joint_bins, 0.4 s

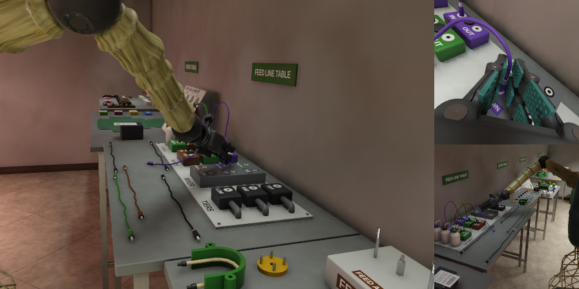R joints 118 54 34 106 -6 19 -65, 877 -328 92, 82 30 -48, 34 -94 0, 11. Torso joints 623. Camera 214 -1279 378, 54 82 -22, 84 -54 4

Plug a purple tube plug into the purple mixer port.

121 127 130 125 125 127 130 5 128
